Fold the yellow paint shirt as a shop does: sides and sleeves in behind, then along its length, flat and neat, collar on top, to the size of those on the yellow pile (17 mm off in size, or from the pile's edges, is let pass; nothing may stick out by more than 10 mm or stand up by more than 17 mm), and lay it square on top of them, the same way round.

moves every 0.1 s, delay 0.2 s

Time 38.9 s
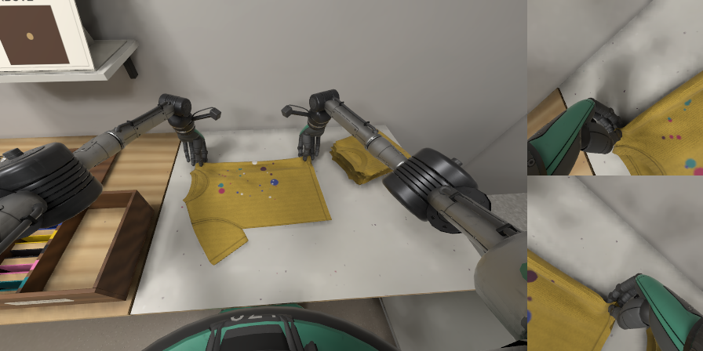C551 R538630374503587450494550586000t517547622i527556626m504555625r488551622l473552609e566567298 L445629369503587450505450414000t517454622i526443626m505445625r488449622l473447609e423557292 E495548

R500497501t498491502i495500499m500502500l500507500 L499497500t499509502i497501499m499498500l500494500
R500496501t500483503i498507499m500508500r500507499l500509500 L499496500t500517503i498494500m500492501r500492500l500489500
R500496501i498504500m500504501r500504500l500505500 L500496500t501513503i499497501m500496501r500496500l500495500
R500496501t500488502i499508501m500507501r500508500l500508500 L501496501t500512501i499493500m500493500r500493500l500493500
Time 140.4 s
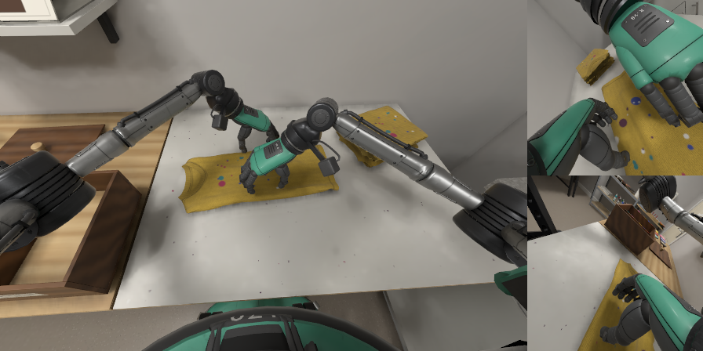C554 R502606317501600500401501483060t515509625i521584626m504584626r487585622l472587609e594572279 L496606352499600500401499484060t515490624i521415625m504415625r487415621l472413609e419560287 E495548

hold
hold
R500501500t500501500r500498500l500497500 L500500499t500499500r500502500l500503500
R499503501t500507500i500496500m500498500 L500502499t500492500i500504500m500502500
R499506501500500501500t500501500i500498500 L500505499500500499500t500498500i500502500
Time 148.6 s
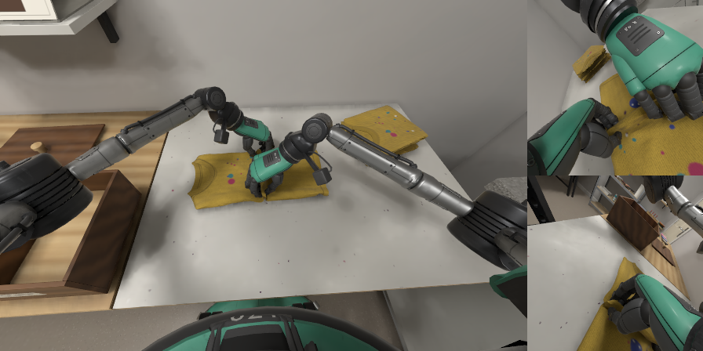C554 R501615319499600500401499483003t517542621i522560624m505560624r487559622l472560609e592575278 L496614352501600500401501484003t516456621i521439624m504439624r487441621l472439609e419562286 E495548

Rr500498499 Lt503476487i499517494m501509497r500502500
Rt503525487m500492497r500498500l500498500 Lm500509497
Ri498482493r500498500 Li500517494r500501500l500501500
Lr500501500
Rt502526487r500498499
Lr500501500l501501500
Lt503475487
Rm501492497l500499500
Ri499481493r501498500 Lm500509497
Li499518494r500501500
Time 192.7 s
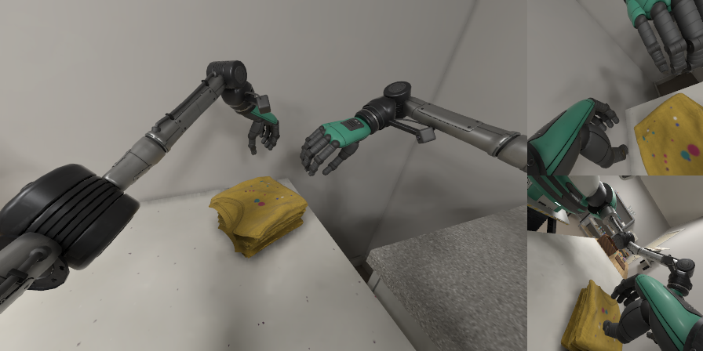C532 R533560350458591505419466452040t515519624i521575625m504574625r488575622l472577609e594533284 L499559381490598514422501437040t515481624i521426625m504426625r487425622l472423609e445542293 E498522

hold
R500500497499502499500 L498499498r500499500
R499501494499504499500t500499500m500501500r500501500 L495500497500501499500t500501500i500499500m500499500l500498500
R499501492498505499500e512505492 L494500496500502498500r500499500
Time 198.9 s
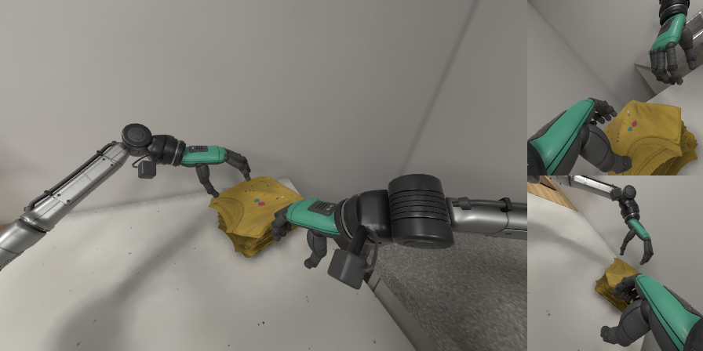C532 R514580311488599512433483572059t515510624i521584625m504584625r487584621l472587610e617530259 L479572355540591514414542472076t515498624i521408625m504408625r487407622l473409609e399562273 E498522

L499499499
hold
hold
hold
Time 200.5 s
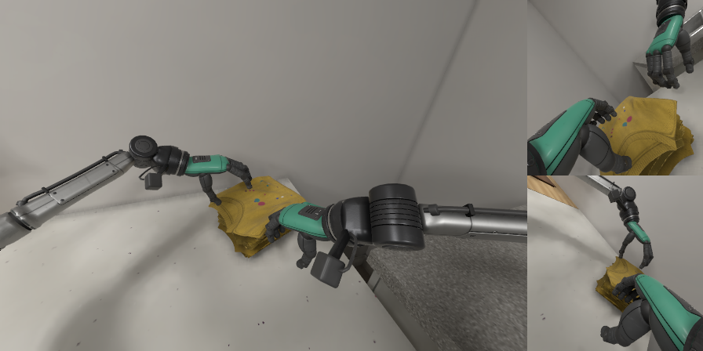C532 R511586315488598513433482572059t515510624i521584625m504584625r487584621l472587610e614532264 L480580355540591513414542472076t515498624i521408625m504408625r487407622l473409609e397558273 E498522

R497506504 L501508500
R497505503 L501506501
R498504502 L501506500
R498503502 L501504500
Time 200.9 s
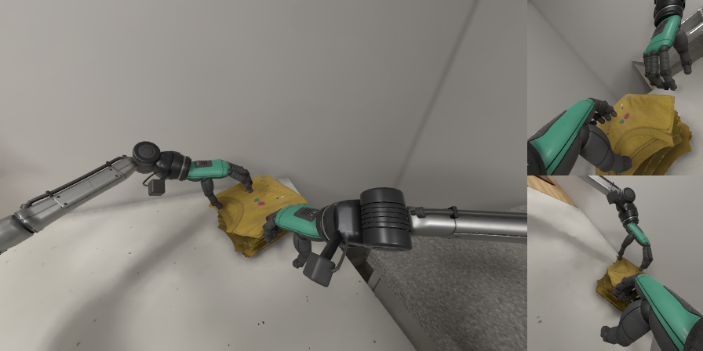C532 R509589316488598513433482572059t515510624i521584625m504584625r487584621l472587610e612532267 L480583355540591513414542472076t515498624i521408625m504408625r487407622l473409609e397559273 E498522

R499502502
L500501500
hold
hold
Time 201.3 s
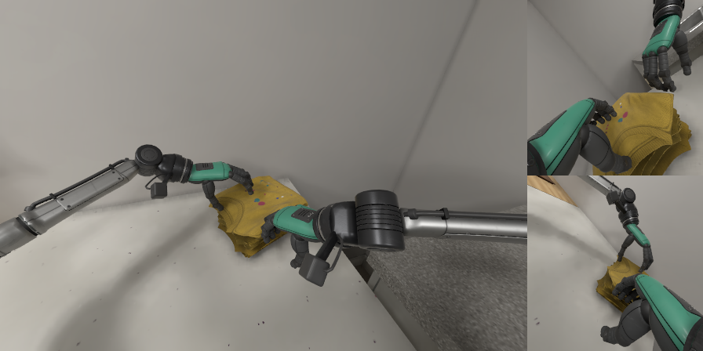C532 R509590317488598513433482572059t515510624i521584625m504584625r487584621l472587610e612533267 L480584355540591513414542472076t515498624i521408625m504408625r487407622l473409609e397560273 E498522

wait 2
L500501500
hold
L500502499
L500502499
L500503500
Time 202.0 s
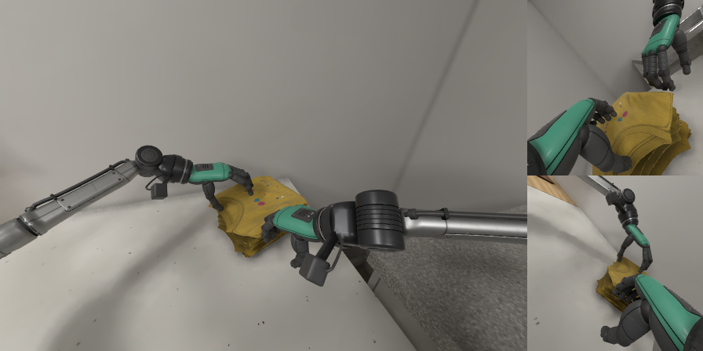C532 R509590317488598513433482572059t515510624i521584625m504584625r487584621l472587610e612533267 L480584355540591513414542472076t515498624i521408625m504408625r487407622l473409609e397560273 E498522

L500504500t501501500
L500499500
Lt501502500
hold
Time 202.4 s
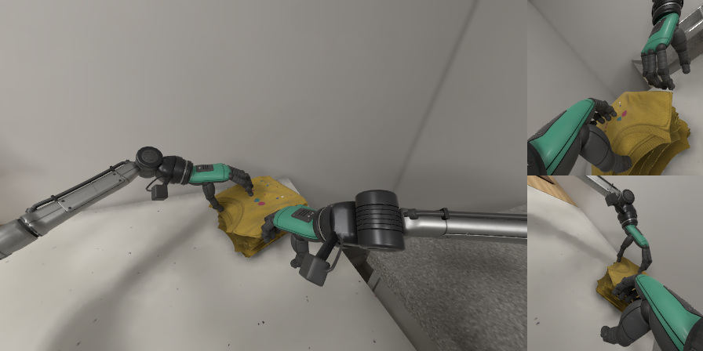C532 R509590317488598513433482572059t515510624i521584625m504584625r487584621l472587610e612533268 L480585355540591513414542472075t514498624i521408625m504408625r487407622l473409609e397560273 E498522

hold
L500500499
hold
hold
R499500501
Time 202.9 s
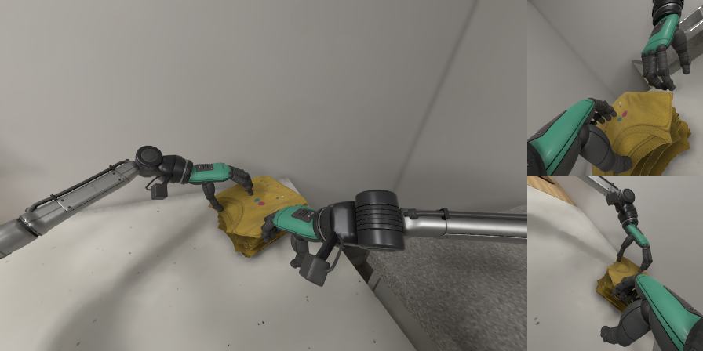C532 R509589317488598513433482572059t515510624i521584625m504584625r487584621l472587610e612533267 L480585355540591513414542472076t515499624i521408625m504408625r487407622l473409609e397560273 E498522

hold
R499500501
R499500502 L500501499
R498500502 Lt501502500
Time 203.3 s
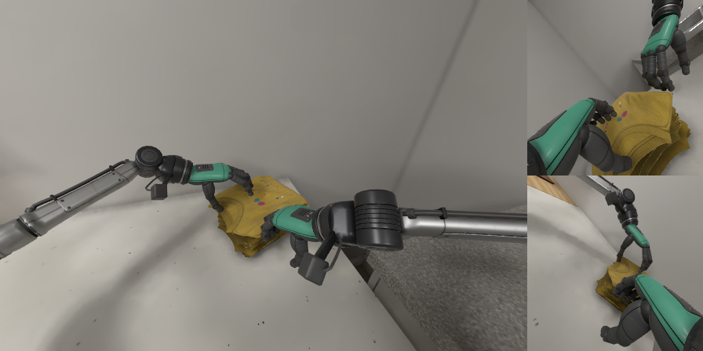C532 R509590317488598513433482572059t515510624i521584625m504584625r487584621l472587610e612533268 L480585355540591513414542472076t515499624i521408625m504408625r487407622l473409609e397560273 E498522

R498500502 L501501499
R498500503 L501500499
R498499503
R498499503 L501500498
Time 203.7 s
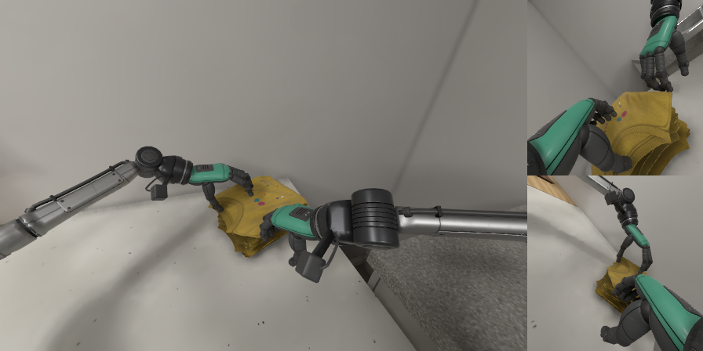C532 R508590318488598513433482572059t515510624i521584625m504584625r487584621l472587610e611533269 L480585355540591513414542472076t515499624i521408625m504408625r487407622l473409608e397560273 E498522

R498500503
R497500503
R497500503 L501501499
R498500503 Lt502500500
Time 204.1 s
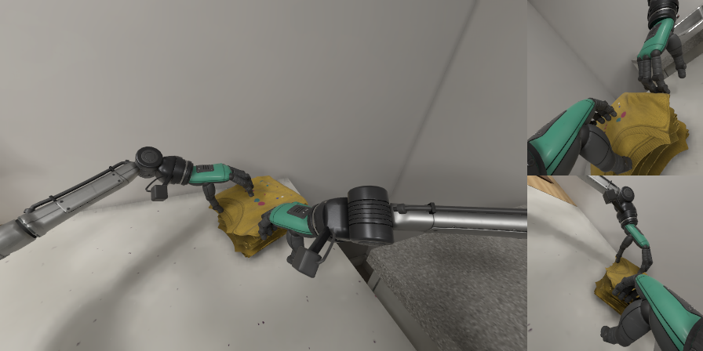C532 R507590320488598513433482572059t515510624i521584625m504584625r487584621l472587610e610533270 L480585355540591513414542472077t515500624i521408625m504408625r487407622l473409608e397560272 E498522

R498500504 L501500498
R498500504
R498500503 L502500498
R498500503
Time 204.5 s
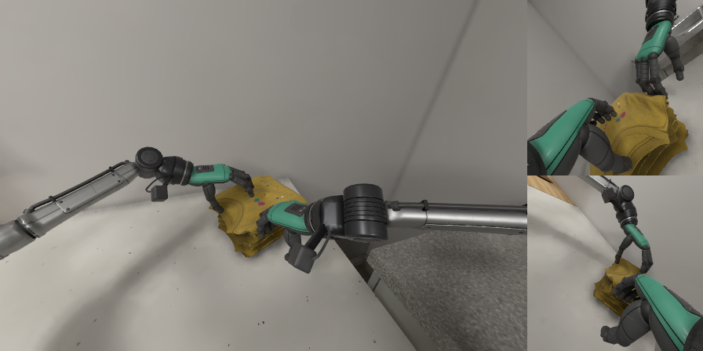C532 R506590321488598513433482572059t515510624i521584625m504584625r487584621l472587610e609533271 L481585354540591513414542472077t515499624i521408625m504408625r487407622l473409608e397560272 E498522

R498500503
R498500503 L501500499
R498499503 Lt502499500
R498499502 L501500499
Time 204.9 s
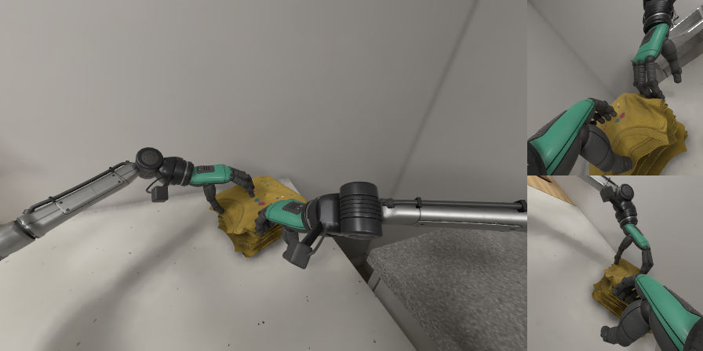C532 R505590322488598513433482572059t515510624i521584625m504584625r487584621l472587610e608533272 L481585354540591513414542472077t515499624i521408625m504408625r487407622l473409608e397560272 E498522

R499500502 L501500499
R499500502
L501500499501500500500
hold
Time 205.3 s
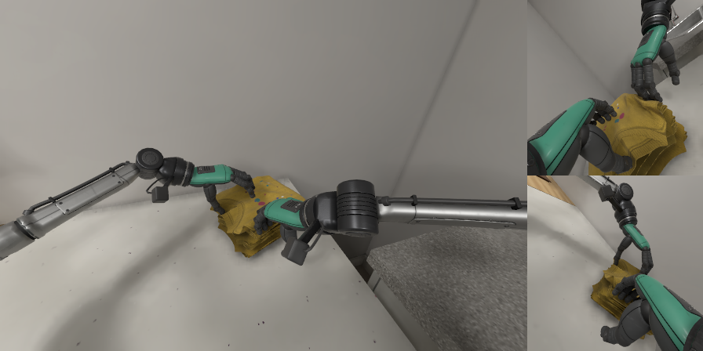C532 R505590324488598513433482572059t515510624i521584625m504584625r487584621l472587610e607533273 L481585353540591513414542472076t516499624i521408625m504408625r487407622l473409608e397560272 E498522

R500500500
hold
Lt500500501
hold
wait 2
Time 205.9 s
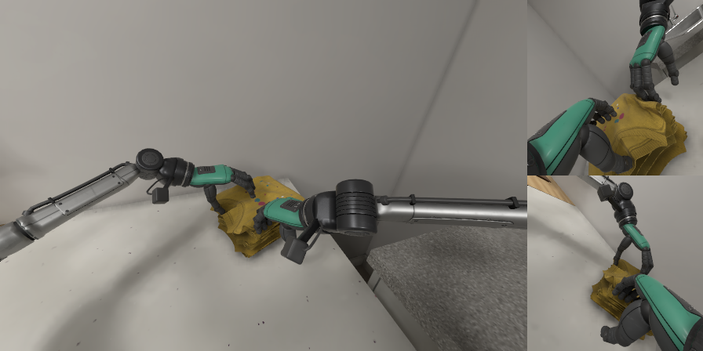C532 R505590324488598513433482572059t515510624i521584625m504584625r487584621l472587610e607533273 L481585353540591514414542472076t516499625i521408625m504408625r487407622l473409608e396560272 E498522

L499500502
Rt500498500i500502500m500502500r500502500l500501500 L498500504t500500499
R501500499 L497500505499500499500
Rt500498500i500502500r500502500l500501500 L497500505t499501499
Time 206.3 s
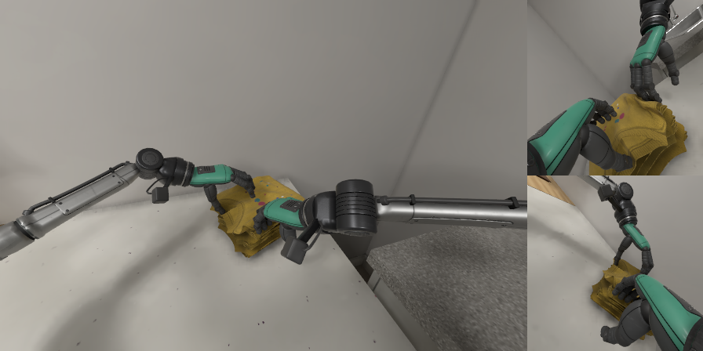C532 R505590324488598513433482572059t515510624i521584625m504584625r487585621l472588610e607533273 L481585354540591514414542472075t516498625i521408625m504408625r487407622l473409608e397560272 E498522

R501501498501501500500t500498500i500502500m500502500r500502500l500502499 L498499503
R501501498t500498500 L499497501
R501501498502501501500t500497500i500503500m500503500r500503500l500502499 L499493499t499501500
R501500498502501502500 L499491499
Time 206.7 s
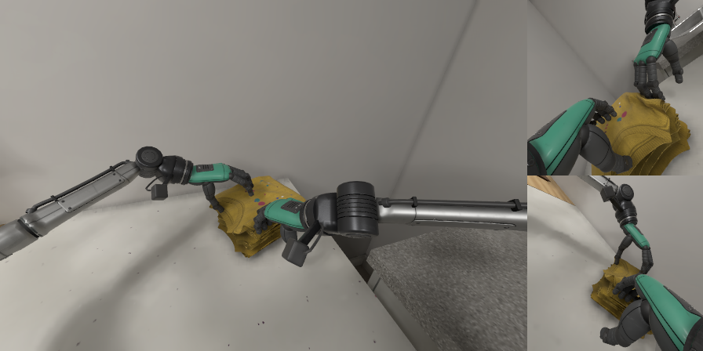C532 R505590323488598514433482572064t515507624i521587625m504587625r487587621l473587610e608533273 L480584355541590513414543472076t516499624i521408625m504408625r487407622l473408608e397560273 E498522

R501500498502501502500t500497500i500503500m500503500r500503500l499505498 L499489499
R501501498502501501500 L500488499
R501502497502502501500t500497500i500503500m500503500r500502500l499506498 L500489500
R501502497502502502500r500502500 L500492500500499501500t500499500
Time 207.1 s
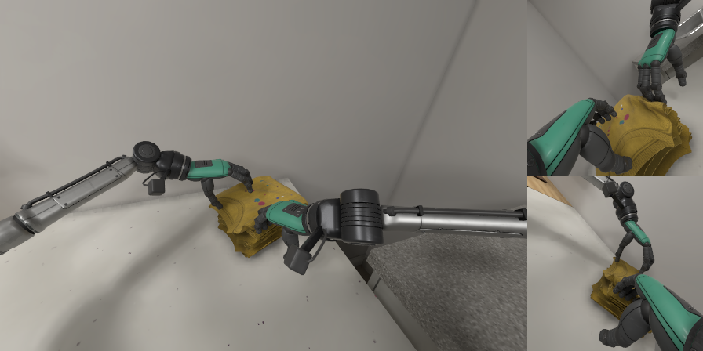C532 R505591323486598517435478573070t515504624i521590625m504590625r487590621l473588610e609535271 L480580355541590513414543472077t515499624i521408625m504408625r487407622l473408608e397559273 E498522

R501501498502502502500t500497500i500503500m500503500r500503500l500506498 L500495499499498502500
R501501498502501502500 L500497498499498502500t500497500i500503500m500503500r500503500l499500500
R501502498503502502500t500497500i499502500m500503500r500503500l500504498 L500499498499497502500t500494500i500504500m500502500
R501502498503502502500i499502500 L501499497499497503500t500497500m500502500r500502500l500502501
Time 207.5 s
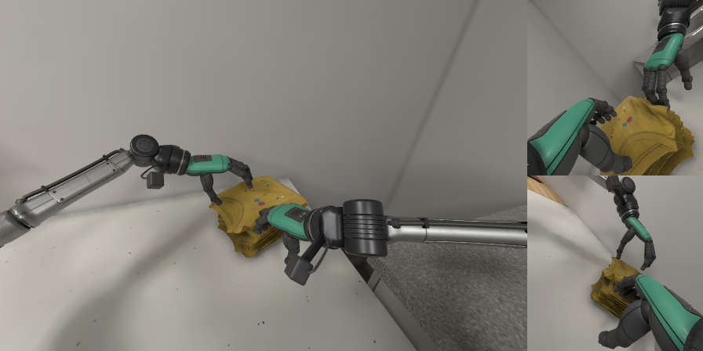C532 R506591322484597520437474573077t515501624i522593625m503593625r487593621l473594607e610536270 L480578355539591513414541470075t515498624i521408625m504408625r487408622l473409608e396557273 E498522

R501502497503502502500t500497500i500503500m501502500r500503500l500503499 L502499497499497503500t500496500i500503500m500501500r500503500
R501502497503502502500m501502500l499504498 L502499496499497503500t500488500i499507500m500505500r500506500l500503500
R501502498503502503500t501497500i500502500m500503500r500502500l499505498 L501500495498496504500t500496500i500504500r500504500
R500502498503502503500i500502500r500502500 L502499495498496504500t500497500i500504500m500505500r500505500l500503500
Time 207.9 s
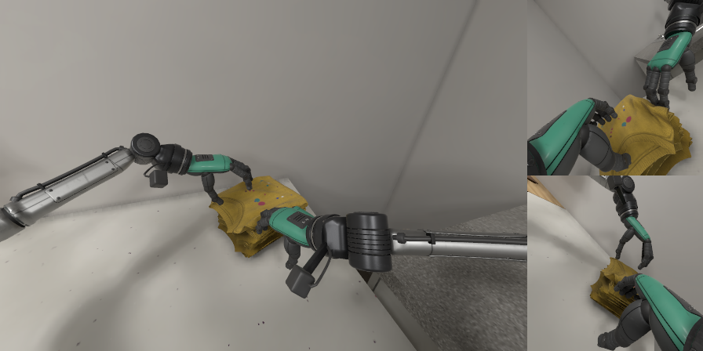C532 R506592321482595525440469574083t514498624i521596625m504596625r487597621l473595607e611539269 L480578353534593513414537465063t515491624i521414625m504412625r487412622l473412610e395555273 E498522

R500502498503502502500t500498500i500503500m500503500r501503500l499504498 L503498495498497503500i500501500m500501500r500504500l500502500
R500502497503502502500t500498500l500503499 L503499495499497503500t500493500i500504500m500501500r500506500l500504500
R500502498503502502500t500498500i500502500m500502500r500502500 L502499495499496503500t500499500i500503500m500502500r500502500l500501500e497491499
R500503497503502502500t500498500i500502500m500502500r500502500l500503498 L503499494499496503500t500496500i500505500m500505500r500505500l500503500
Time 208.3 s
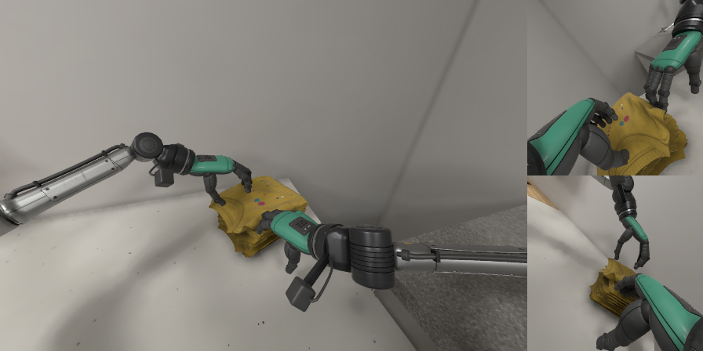C532 R506593320479593529443464574089t515495624i521599625m504599625r488600622l472598606e612542268 L481578351529595512414531460055t515487624i521418625m504415625r487418622l473417609e394553272 E498522

R501502497503502502500t500498500i500502500m500503500r500503500l500502499 L503499494498497504500i500504500m500505500l500504500
R501503498503502502500t500498500i500502500l500502499 L503500495498497504500t500496500i500505500m500505500r500505500
R500502499502502502500t500498500i500502500m500502500r500502500 L503499496498497503500t500496500i500504500m500505500r500504500l500503500
R500503498502502502500t500498500i500502500m500502500r500502500l500502499 L502500496499497503500t500496500i500505500m500505500r500505500l500504500
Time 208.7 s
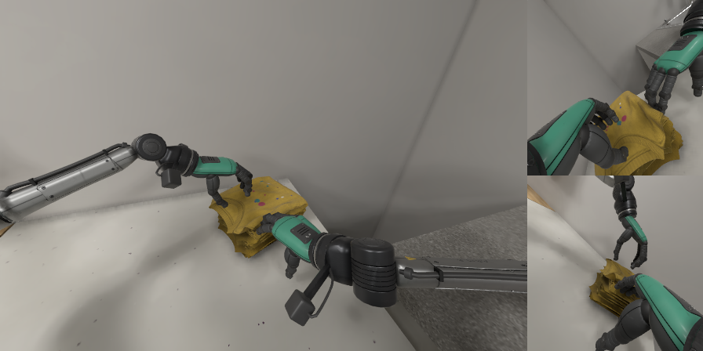C532 R506594320477591534447459574095t515492624i521602625m504602625r488602622l472602604e613545267 L482578349524596512415526455045t515483624i521424625m504421625r487423622l473421609e394550273 E498522

R500502498503502502500t500498499m500503500r500503500 L502500496499497503500t500496500i500504500m500505500r500504500
R500502498503501502500i500501500 L502501496498497503500t500496500i500504500m500505500r500505500l500504500
R500502498502501502500t500498500i500503499m500502500r500502500l500501499 L503500496498497502500t500496500i500504500m500505500l500504500
R500502498502501502500 L503502497499497502500t500496500i500504500m500505500r500505500l500504500
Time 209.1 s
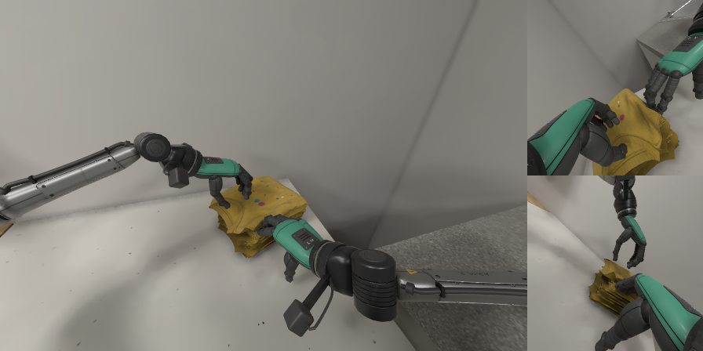C532 R506595319476589538450455574096t515489623i521603625m504605625r488606622l472603603e613547266 L483578348519598511416522451035t515478624i521429625m504428625r487429622l473425609e394549273 E498522

R500502499502501501500m500501500 L503503497499497502500t500496500i500504500m500505500l500504500
R500501499501501501500 L503503497499498502500t499496500i500504500m500505500r500505500l500505500
R500501500501501501500 L503503496498498502500t499496500i500504500m500505500l500505500
R500500499501501501500 L502503497498497502500t500496500i500503500l500504500
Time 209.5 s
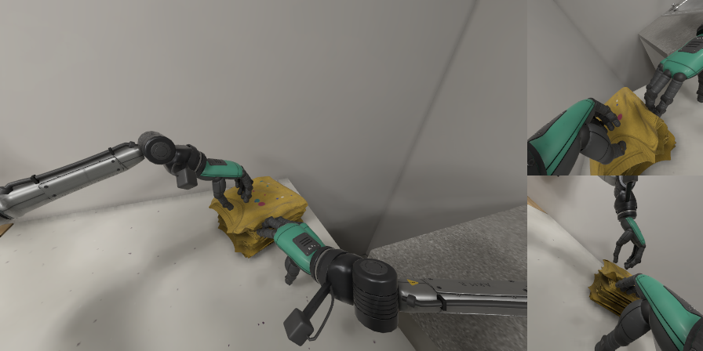C532 R506596319474588540452452574096t515488623i521606624m504606625r488607622l473601604e613549265 L484579347516598509417519447024t515473624i521434625m504434625r487435622l473431609e394548273 E498522

R500500500501501501500 L502503497499497502500t501491498i500504499m500502499
R499500500501501501500 L502503497499498502500t500499500i500501500m500501500
L503504497499498502500t500495499i500503500m500502500
L503504498499498502500t501490497i500506499m500504499
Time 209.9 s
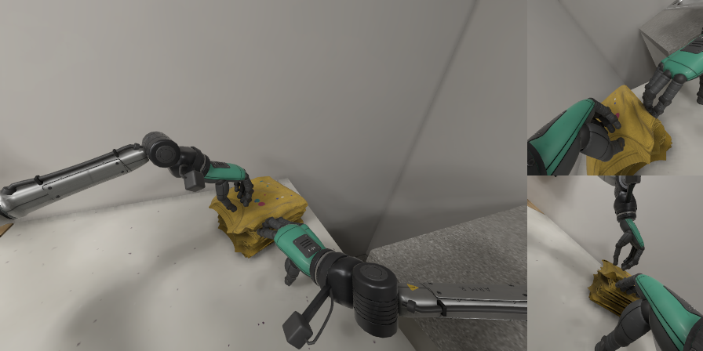C532 R506596319474587542454451574096t515488623i521606624m504606625r488607622l473601604e613550265 L485581345513599508419515444013t516466624i521439625m504438625r487437622l473435610e395547274 E498522

L503504498499498502500t500502500i500499500m500499500
R500500499 L502504498499498502500m500498501
L502504498t499507502m500498501
L502503498499499501500
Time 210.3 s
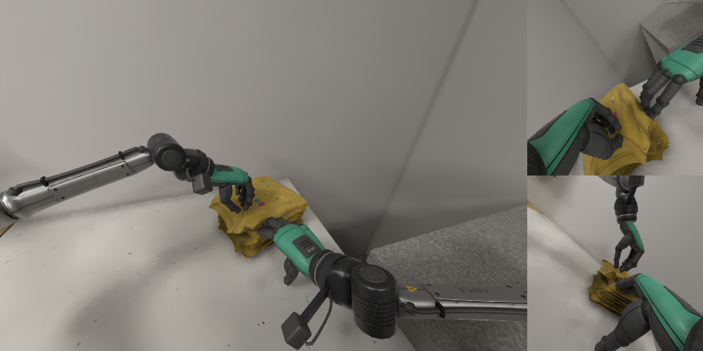C532 R506596319474587542454450573096t515488623i521606624m504606625r488607622l473601604e613550265 L486582345510599507420512441012t515466623i521439625m504438625r487437622l473435610e396547275 E498522

L502503498499498501500
L501503498499498502500
L501503498
L502502499499499501500
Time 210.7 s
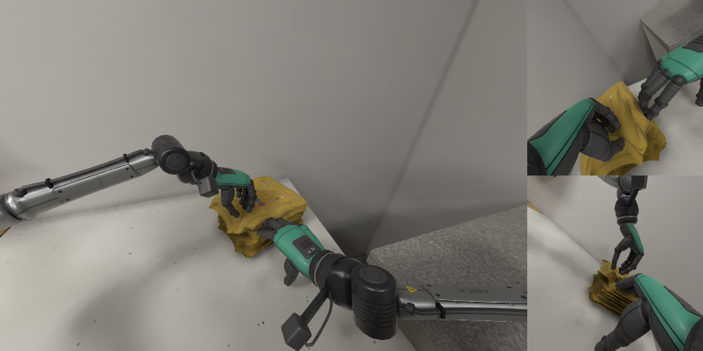C532 R506596319474587542454450573096t515488623i521606624m504606625r488607622l473601604e613550265 L486584344508600506421510439016t515469624i521438625m504438626r487437622l473435610e396547275 E498522

hold
hold
hold
L500500499
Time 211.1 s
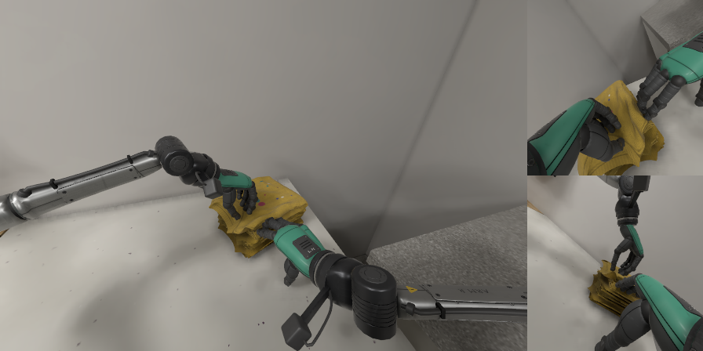C532 R506596319474587542454450574096t515488623i521606624m504606625r488607622l473601604e613550265 L487585343507600505422509438016t515469624i521438625m504438626r487437622l473435610e397547276 E498522

R499500501
R499500502 L501500498
R499499502 L501500498
R499499502 L501500498
R498499502e498497504 L501501498
R498499502 L501501498
